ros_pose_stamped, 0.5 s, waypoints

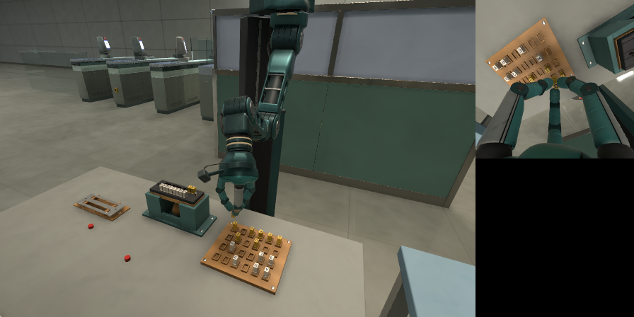R 479 -333 114, -3 -4 -100, -97 24 2, 9, tips 0 -12 153, 12 7 153, -11 6 152. Base. Camera 938 -493 486, -85 30 -43, 33 94 2
pose: {position: {x: 0.4786, y: -0.3327, z: 0.1138}, orientation: {x: 0.615, y: -0.788, z: 0.006, w: 0.026}}
gripper: {position: 0.0090}
thumb: {thumb_x: 0.0000, thumb_y: -0.0120, thumb_z: 0.1527}
index: {index_x: 0.0117, index_y: 0.0067, index_z: 0.1532}
middle: {middle_x: -0.0112, middle_y: 0.0065, middle_z: 0.1524}
base: {forward: 0.0000, left: 0.0000, turn_left: 0.000}

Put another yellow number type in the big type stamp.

pose: {position: {x: 0.3739, y: -0.4102, z: 0.1590}, orientation: {x: 0.616, y: -0.788, z: -0.001, w: 0.005}}
gripper: {position: 0.0000}
thumb: {thumb_x: 0.0000, thumb_y: -0.0076, thumb_z: 0.1507}
index: {index_x: 0.0052, index_y: 0.0030, index_z: 0.1499}
middle: {middle_x: -0.0073, middle_y: 0.0045, middle_z: 0.1504}
base: {forward: 0.0002, left: 0.0000, turn_left: 0.000}
